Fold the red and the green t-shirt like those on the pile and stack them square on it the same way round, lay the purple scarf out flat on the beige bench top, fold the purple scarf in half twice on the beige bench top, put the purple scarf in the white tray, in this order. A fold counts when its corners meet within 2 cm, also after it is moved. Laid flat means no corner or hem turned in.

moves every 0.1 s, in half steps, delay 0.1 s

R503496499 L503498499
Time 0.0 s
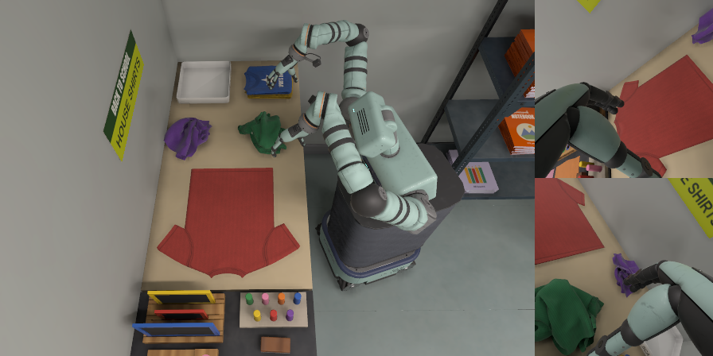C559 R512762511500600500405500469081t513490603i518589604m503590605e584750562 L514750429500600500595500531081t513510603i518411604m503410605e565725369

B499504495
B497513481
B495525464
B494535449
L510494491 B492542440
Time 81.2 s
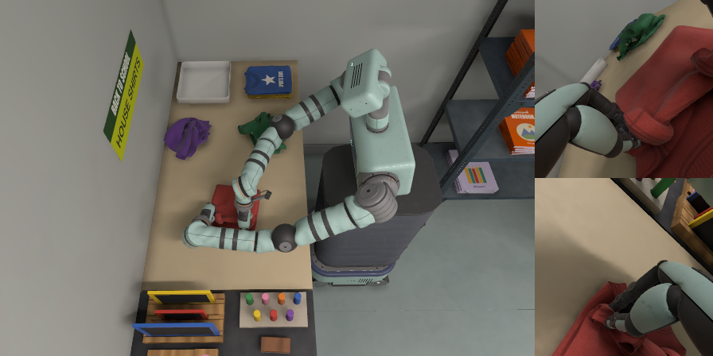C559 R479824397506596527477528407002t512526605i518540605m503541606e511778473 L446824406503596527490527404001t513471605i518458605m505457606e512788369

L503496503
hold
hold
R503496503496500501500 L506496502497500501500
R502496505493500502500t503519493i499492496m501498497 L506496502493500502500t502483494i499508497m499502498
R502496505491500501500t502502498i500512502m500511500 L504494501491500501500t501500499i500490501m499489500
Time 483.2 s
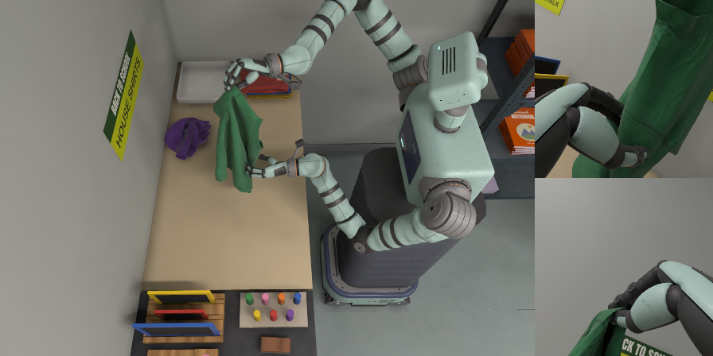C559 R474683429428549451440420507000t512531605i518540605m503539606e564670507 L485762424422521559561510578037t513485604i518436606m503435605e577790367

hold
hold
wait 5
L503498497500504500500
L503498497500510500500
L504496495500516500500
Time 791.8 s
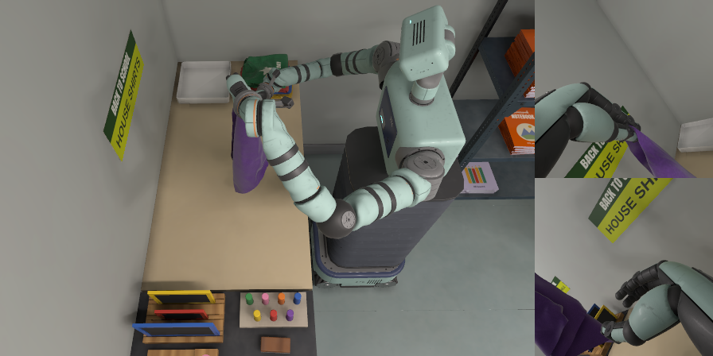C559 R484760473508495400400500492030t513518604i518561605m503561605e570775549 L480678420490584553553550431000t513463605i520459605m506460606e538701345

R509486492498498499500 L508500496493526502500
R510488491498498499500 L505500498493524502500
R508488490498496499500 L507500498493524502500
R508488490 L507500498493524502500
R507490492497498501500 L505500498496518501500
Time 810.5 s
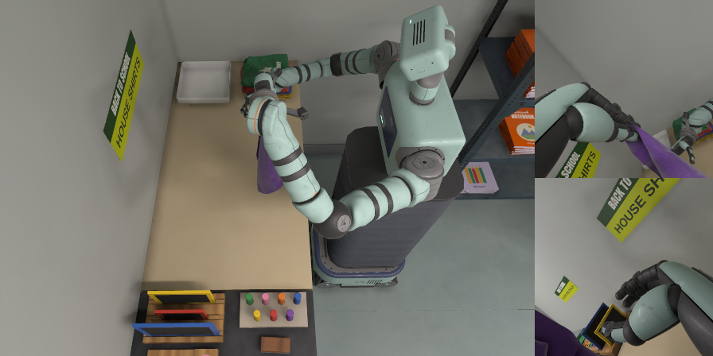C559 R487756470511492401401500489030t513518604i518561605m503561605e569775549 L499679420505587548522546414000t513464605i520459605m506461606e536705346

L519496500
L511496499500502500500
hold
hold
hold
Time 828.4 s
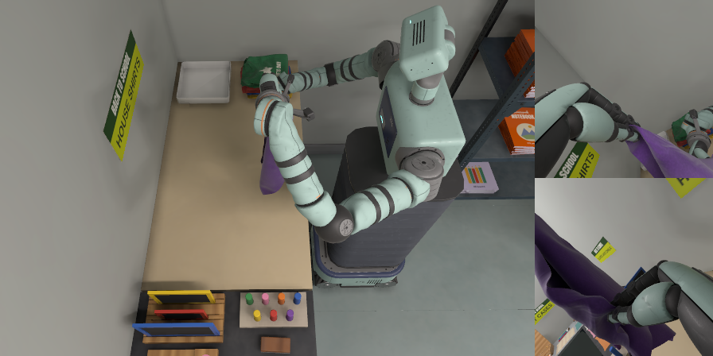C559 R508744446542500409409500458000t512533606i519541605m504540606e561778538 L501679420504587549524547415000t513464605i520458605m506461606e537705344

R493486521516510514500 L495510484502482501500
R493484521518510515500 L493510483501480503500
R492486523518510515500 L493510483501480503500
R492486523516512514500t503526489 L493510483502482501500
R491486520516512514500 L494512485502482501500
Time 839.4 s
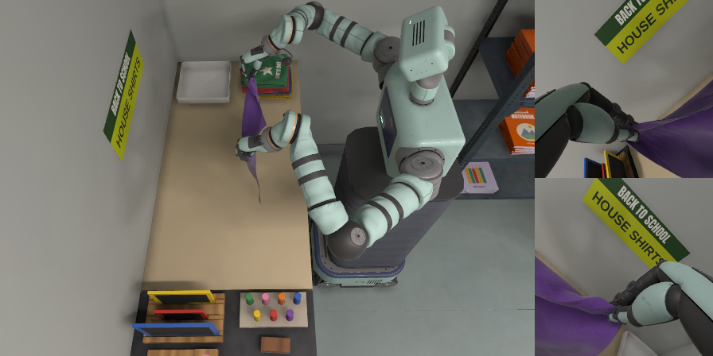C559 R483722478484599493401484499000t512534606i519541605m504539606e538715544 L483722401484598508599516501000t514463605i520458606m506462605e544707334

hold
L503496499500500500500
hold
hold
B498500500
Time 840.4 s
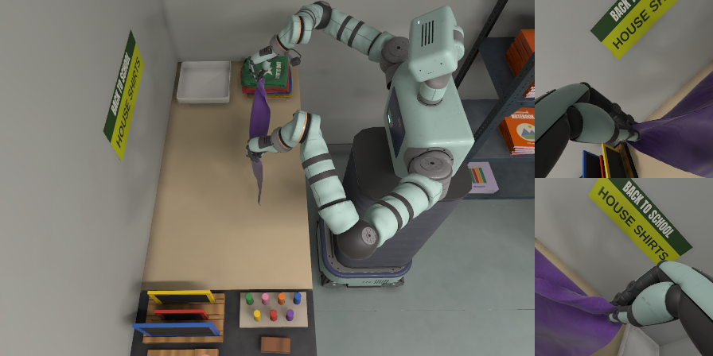C559 R493722478486599493401486500000t512534606i519541605m504539606e547714544 L493722401486599507599514500000t514463605i520458606m506462605e553706334

B441502498
B438502498
B439501498
R496500499 B443501498
B449501498
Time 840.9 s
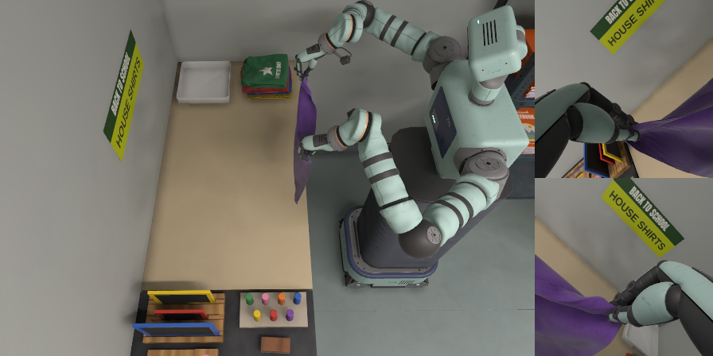C559 R528722478486599493401486500000t512534606i519541605m504539606e579714544 L528722401486599507599514499000t514463605i520458606m506462605e584706334

B458501499
B469501499
B482501500
hold
hold
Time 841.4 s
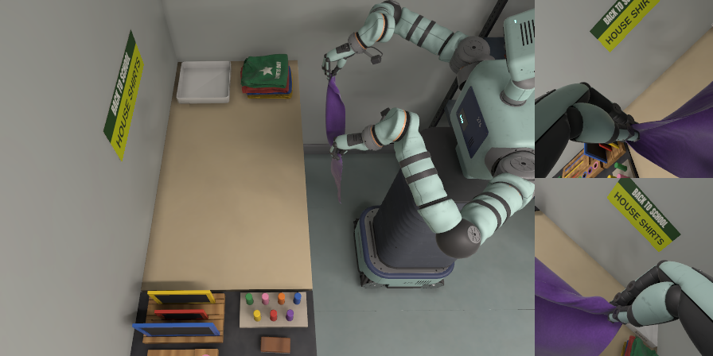C559 R547721478485599493401485501000t512534606i519541605m504539606e600714543 L547721401485599507599515499000t514463605i520458606m506462605e604706334

hold
hold
hold
hold
hold
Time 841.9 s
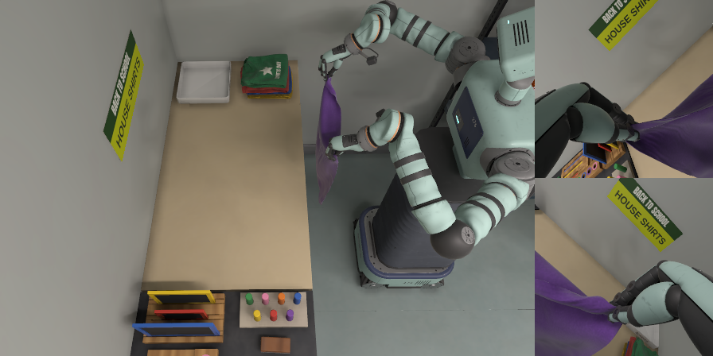C559 R546722478486599493401486501000t512534606i519541605m504539606e600714544 L545722401486599507599514499000t514463605i520458606m506462605e604706334

hold
hold
hold
hold
L506494500
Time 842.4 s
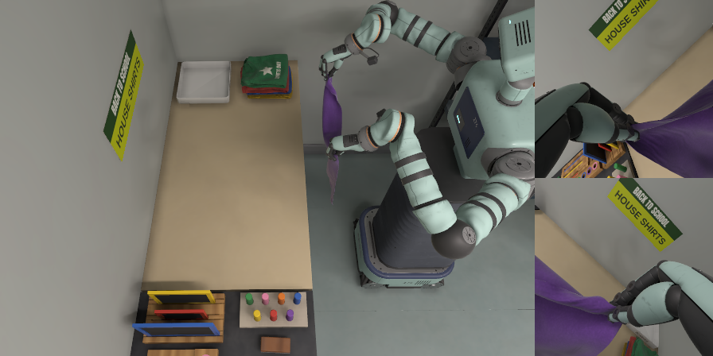C559 R545722478486599493401486501000t512534606i519541605m504539606e600714544 L544722401486599507599514499000t514463605i520458606m506462605e604706334

hold
hold
hold
hold
hold
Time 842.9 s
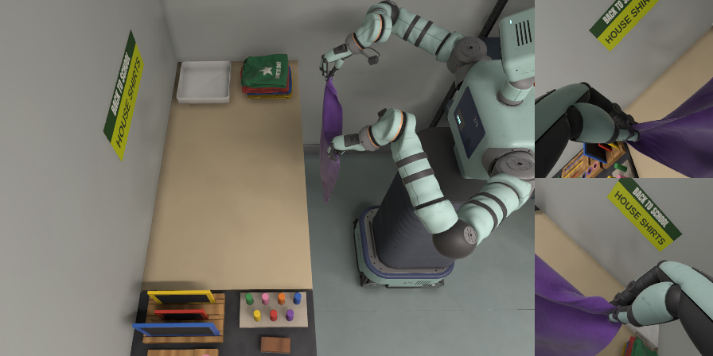C559 R545722478486599493401486501000t512534606i519541605m504539606e600714544 L545722401486599507599514499000t514463605i520458606m506462605e604706334

hold
hold
hold
hold
hold
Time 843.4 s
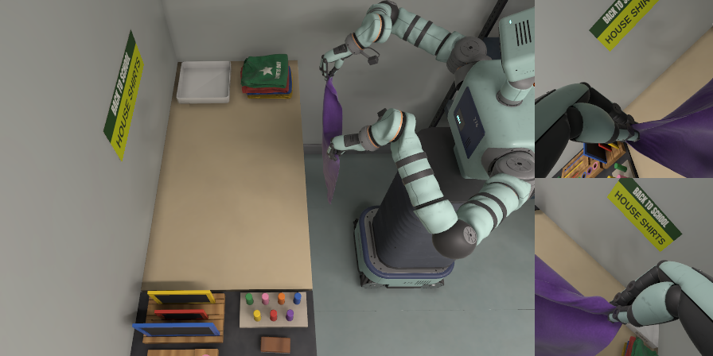C559 R545722478486599493401486501000t512534606i519541605m504539606e600714544 L545722401486599507599514499000t514463605i520458606m506462605e604706334

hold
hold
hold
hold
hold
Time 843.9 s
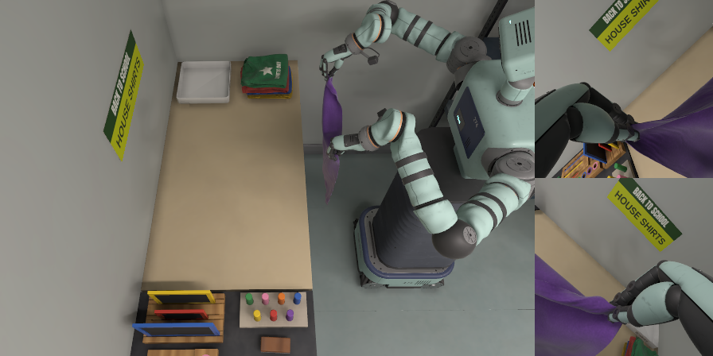C559 R545722478486599493401486501000t512534606i519541605m504539606e600714544 L545722401486599507599514499000t514463605i520458606m506462605e604706334

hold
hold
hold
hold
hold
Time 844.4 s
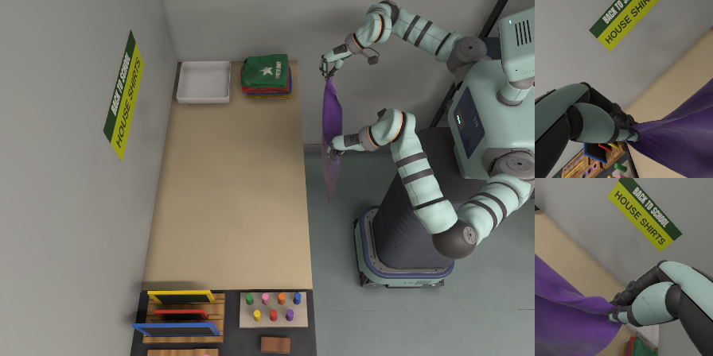C559 R545722478486599493401486501000t512534606i519541605m504539606e600714544 L545722401486599507599514499000t514463605i520458606m506462605e604706334

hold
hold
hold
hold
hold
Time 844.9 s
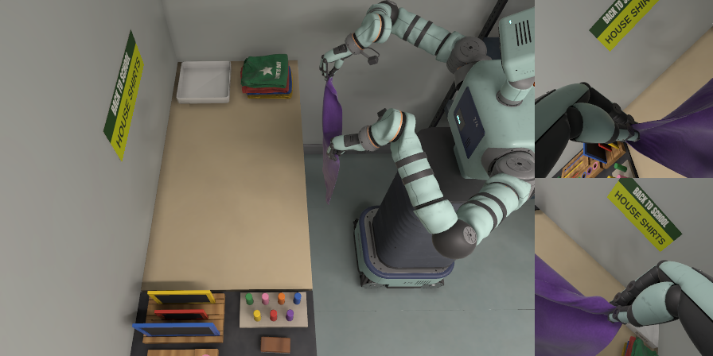C559 R545722478486599493401486501000t512534606i519541605m504539606e600714544 L545722401486599507599514499000t514463605i520458606m506462605e604706334

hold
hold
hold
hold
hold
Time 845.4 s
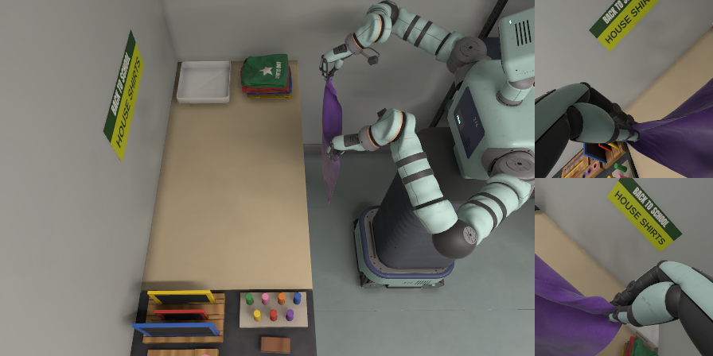C559 R545722478486599493401486501000t512534606i519541605m504539606e600714544 L545722401486599507599514499000t514463605i520458606m506462605e604706334

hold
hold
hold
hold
R504498501501500496500 L503500499499500497500
R501500503501500492500 L503502499498500493500
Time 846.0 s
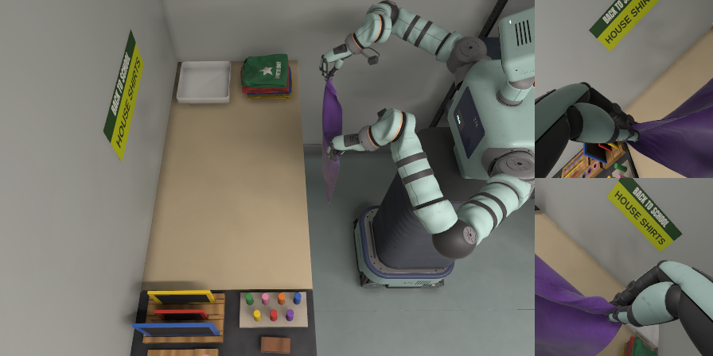C559 R545722478486599493401486501000t512534606i519541605m504539606e600714544 L545722401486599507599514499000t514463605i520458606m506462605e604706334

R499504502501500490500 L503504499499500489500
R499506502502498488500 L503504499498498487500
R501506503502498488500 L501504496496498486500
R501504504502500488500 L501506496496500486500
R499504504503500486500 L503506499498500487500
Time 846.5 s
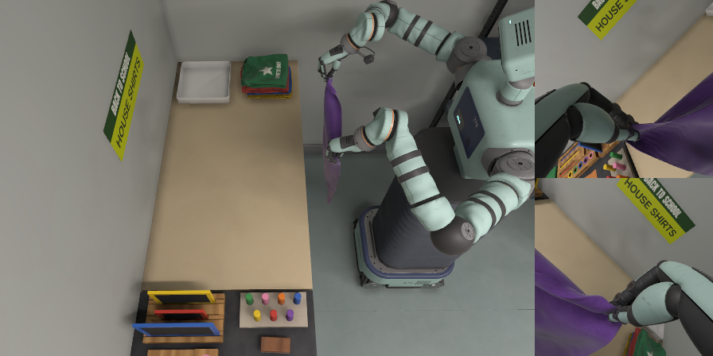C559 R545724479497600495400497500000t512534606i519541605m504539606e600713542 L545724401497600505600503500000t514463605i520458606m506461605e603705336

R499506502503500486500 L503504499498498487500
R501504503501500490500 L503504497498498489500
R501502503500500494500 L503502499498500493500
L503500499
hold
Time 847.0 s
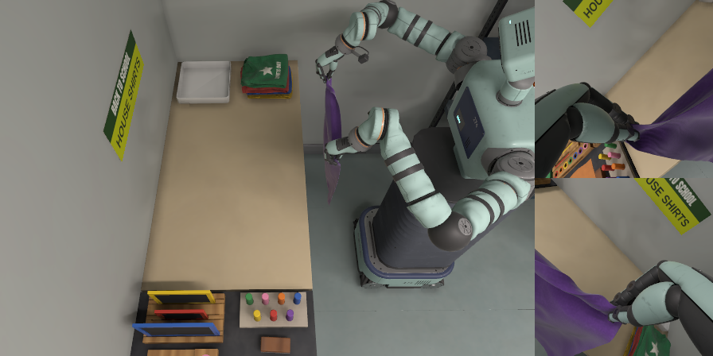C559 R545726480507600496400507500000t512534606i519542605m504539606e599711541 L545726400507600503600493500000t514463605i520458606m506461605e602704338

hold
hold
R502500501 L502498501
R502508501e499500502 L502506501e497504501
R502518501501500498500e502500505 L500518500501500498500e501510498
R502528501e500508506 L500528500e496520499
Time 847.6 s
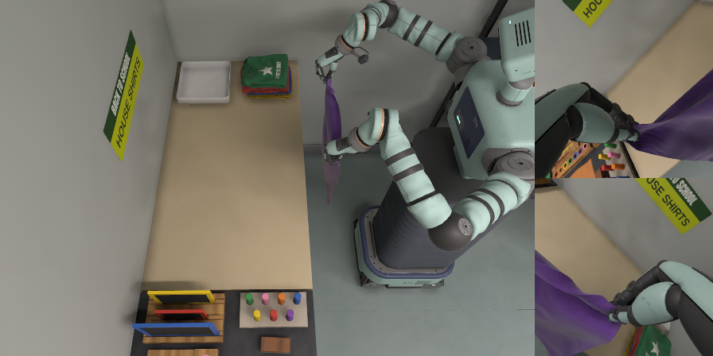C559 R545728480507600496400507500000t512534606i519542605m504539606e599712542 L545728400507600503600493500000t514463605i520458606m506461605e602705337

R500534500e500518506 L500536500e497528497
R500544500e496530507 L502546501e493538496
R502550501e495536509 L503552499e491544495
R502550501e495536509 L501550498e491544495
R502546501e494536506 L502546501e491542497
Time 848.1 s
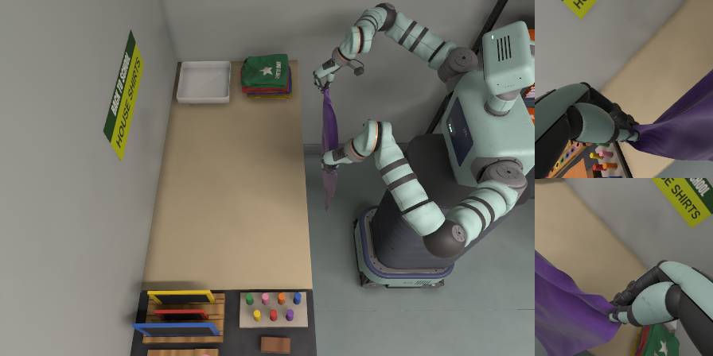C559 R544739480508600496400508500000t512534606i519542605m504539606e599717544 L544739400508600504600492500000t514463605i520458606m506461605e601713336

R502540501e490536503 L503540499e491540497
R502542501e490540505 L503542499e489542496
R503536499e490536503 L502536501e490538499
R502534501501500498500e490534503 L502534501501500498500e490536499
R504542501e488540504 L503542499e486544497
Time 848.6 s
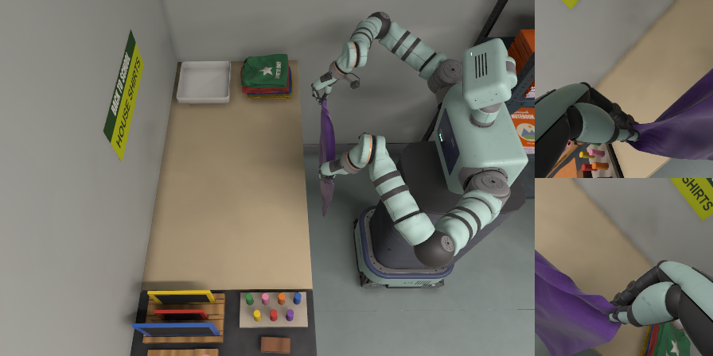C559 R544752480508600496400508500000t512534606i519542605m504539606e597727546 L544752400508600504600492500000t514463605i520458606m506461605e599724334

R502536501e490536503 L503536499e488542498
R502530501e490532503 L503530499e490534499
R504536499e488538504 L504536501e488540498
R504542499e488544504 L504542501e484548499
R502538501e488542504 L503538499e486544497
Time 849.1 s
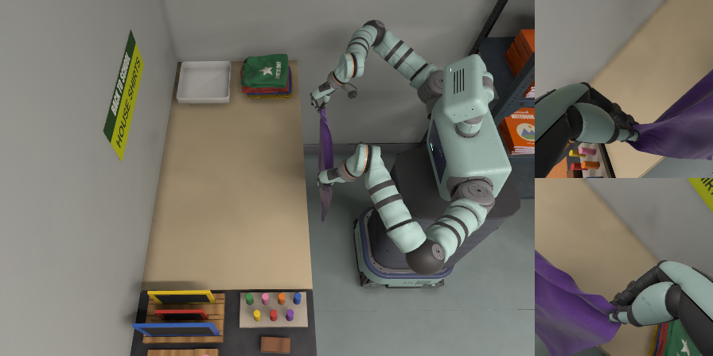C559 R544765480508600497400508500000t512534606i519542605m504539606e594739548 L544765400509600504600491500000t514463605i520458606m506461605e596737332

R502532501e489538502 L503534499e488538498
R504534499e488538504 L504534499e488538498
R504532499e489536502 L504530499e485540499
R504528501e490534503 L504528501e487536500
R504528501500500500500e489538502 L504530501e485540499
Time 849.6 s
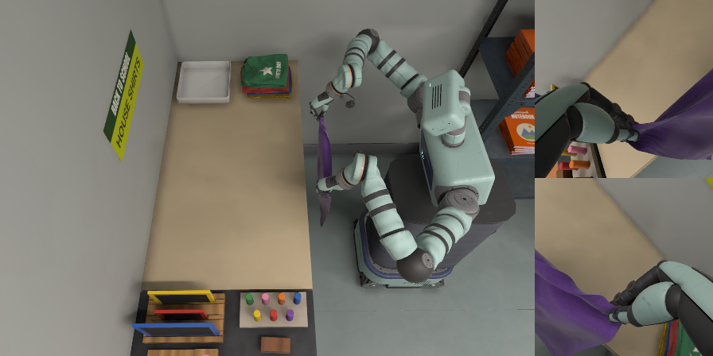C559 R544775480508600497400508500000t512534606i519542605m504539606e592749549 L544775400508600504600492500000t514463605i520458606m506461605e593747331

R504522499499500502500e489536502 L504524499499500502500e487538500
R504512499e494524500 L504510499e492526499
R506500500e499508502 L507500498
R506494500 L506494500
hold
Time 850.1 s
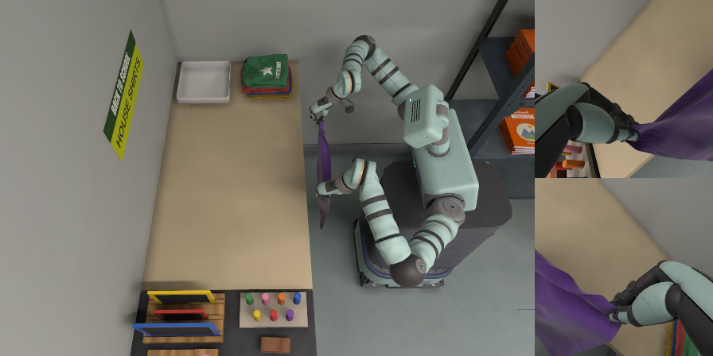C559 R544780480507600496400507500000t512534606i519542605m504539606e591753550 L545780400507600504600493500000t514463605i520458606m506461605e592753331

hold
hold
hold
hold
hold
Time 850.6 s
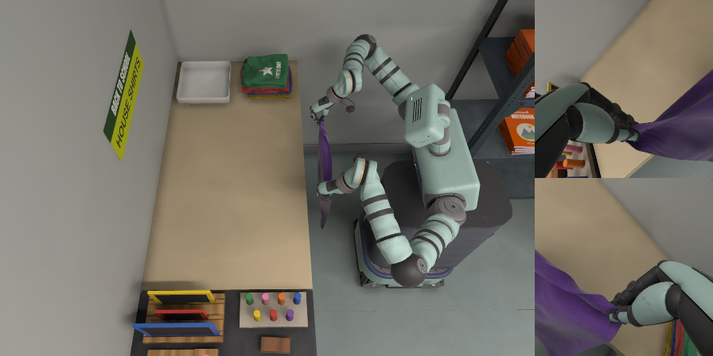C559 R545780480508600496400508500000t512534606i519542605m504539606e591753549 L545780400507600504600492500000t514463605i520458606m506461605e592752331

L504498499
hold
hold
R502498501
hold
hold
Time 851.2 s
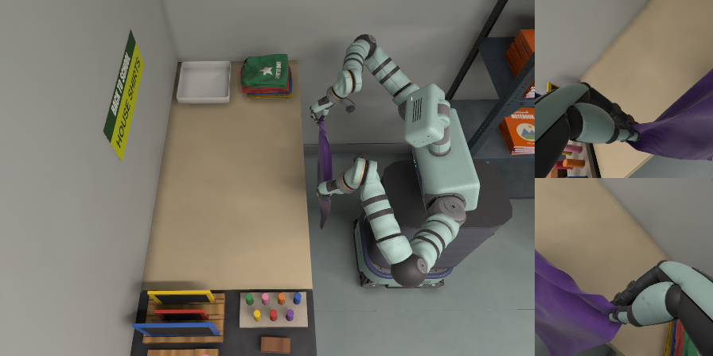C559 R545780480508600496400508500000t512534606i519542605m504539606e591753549 L545780400508600504600492500000t514463605i520458606m506461605e592752331

hold
hold
hold
hold
hold
R491498501 L490498499
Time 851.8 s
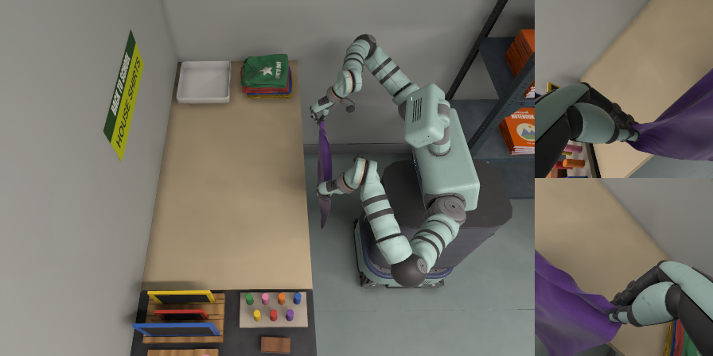C559 R545780480508600496400508500000t512534606i519542605m504539606e591753549 L545780400508600504600492500000t514463605i520458606m506461605e592752331

R478500501 L477500499
R468502502 L469502498
R461502502 L463504498
R460504501501498503500 L459504497
R459504503 L459504497497500501500
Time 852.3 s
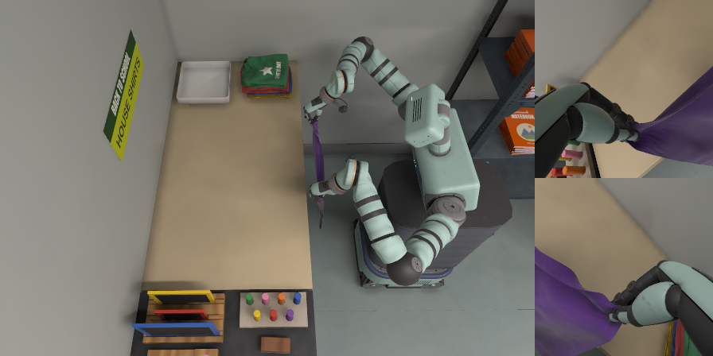C559 R538780480508600496400508500000t512534606i519542605m504539606e588755548 L538780400508600504600492500000t514463605i520458606m506461605e590754332

R461504504 L461504497
R461504502 L460504499
R460506501500500500500 L461504497
R460506501 L461506497
R460506501500500500500 L461508497500500500500
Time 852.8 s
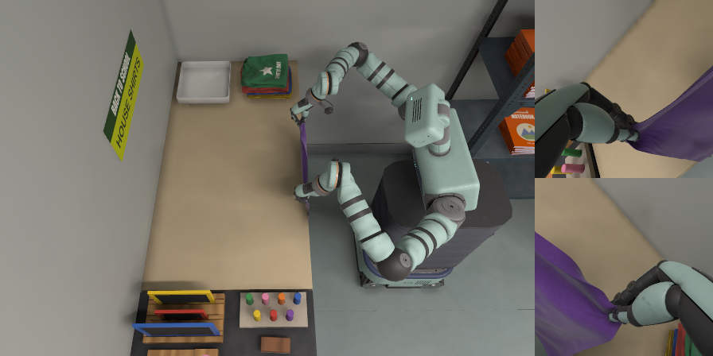C559 R526782480508600497400508499000t512534606i519542605m504539606e583758544 L526782399508600503600492500000t514463605i520458606m506461605e584757336

R461508502 L460508499
R461508504500500500500 L460508499500500500500
R460510501501500498500 L460510499
R460512501 L460512499501498498500
R461512502 L461512497
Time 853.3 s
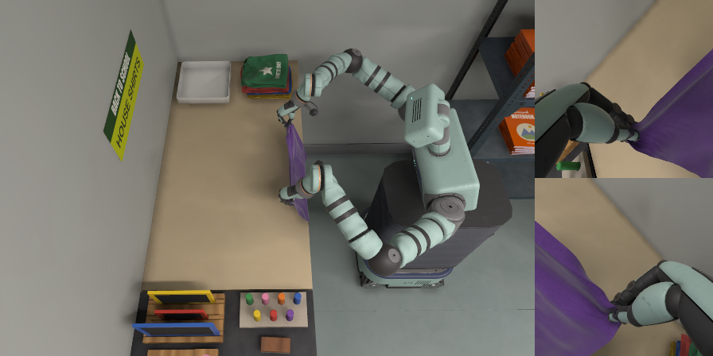C559 R513786481510599497400510499000t512534606i519542605m504539606e577762537 L513786399509600503600491500000t514463605i520458606m506461605e578761343

R463514502500500500500 L465512499498500499500
R466514501501500498500 L466514499
R466516501 L466518499500500500500
R466520501500500500500 L465520499501500498500
R468524502501500498500 L466522499
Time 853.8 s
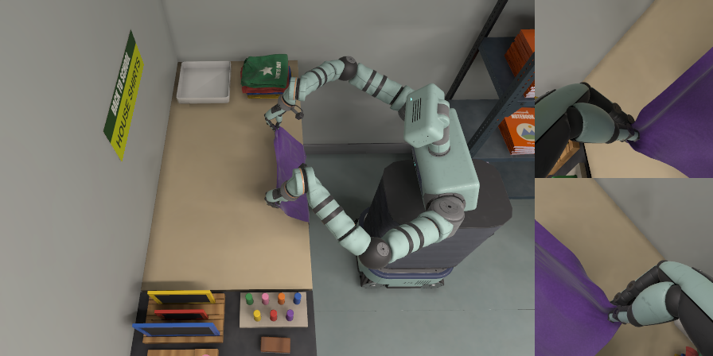C559 R503790481511599497401511499000t512534606i519542605m504539606e573765532 L504790399511599503599489501000t514463605i520458606m506461605e574764347

R468524502 L466524499498500499500
R468526500500500500500 L469526498498500499500
R470528500500500500500 L471528499
R472528501501500498500 L473530499500500500500
R474528502 L475530498501500498500
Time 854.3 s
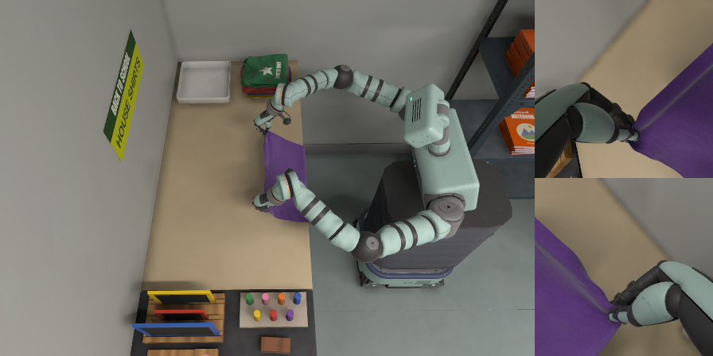C559 R494798480513599497401513499000t512534606i519542605m504539606e569770526 L494798399513599503599487501000t514463605i520458606m506461605e570769354

R478530501500500500500 L477530499
R480532502501500498500 L479530499499500497500
R480534502 L480532497
R481534500500500500500 L482534498
R483536501501500498500 L484536499501500498500
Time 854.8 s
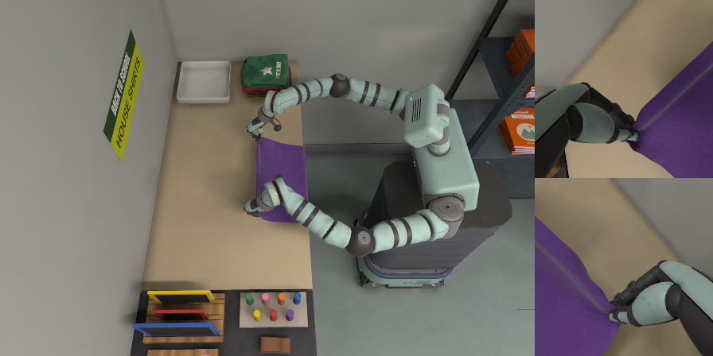C559 R486807481516599497401516499000t512534606i519542605m504539606e567775519 L487808399516599503599484500000t514463605i520458606m506461605e567774360

R487536502 L485536499
R491528501500500500500 L492528499
R496518501500500500500 L496518499498500499500
L501506498
hold
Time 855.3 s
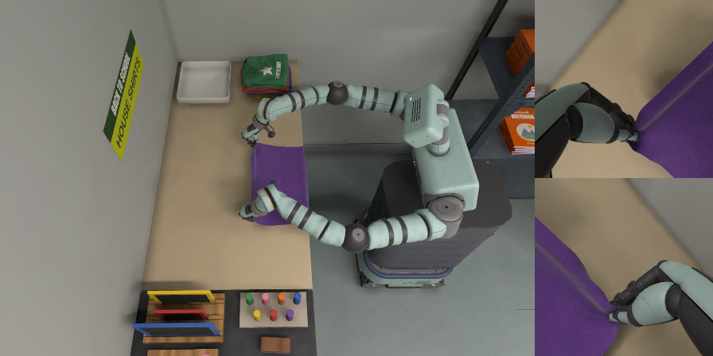C559 R482817480517598497402517499000t512534606i519542605m504539606e565779514 L483817399518598503598482500000t514463605i520458606m506461605e565778365

hold
hold
R504498501
hold
hold
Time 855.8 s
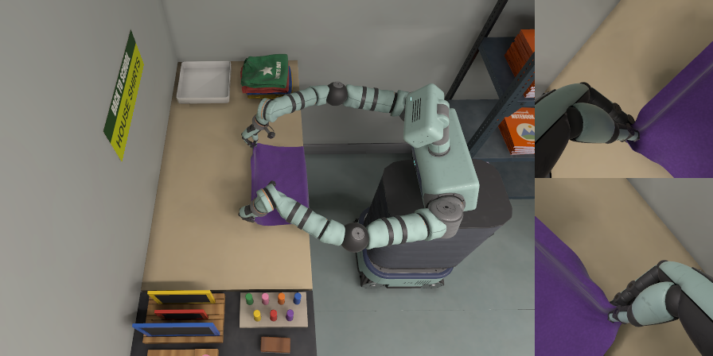C559 R482817480517598497401517499000t512534606i519542605m504539606e565779514 L483817399518598503598482501000t514463605i520458606m506461605e565778365

hold
L504496499
hold
B505500500
B514500500
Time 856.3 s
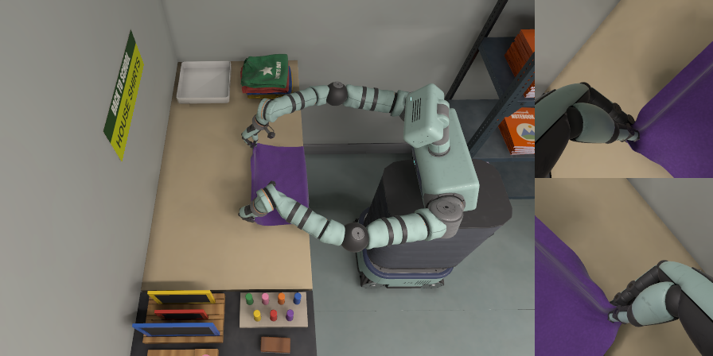C559 R482817480517598497401517499000t512534606i519542605m504539606e565779514 L483817399518598503598482501000t514463605i520458606m506461605e565779365

B526500501
B536500501
B543500501
B547500501
B547500501
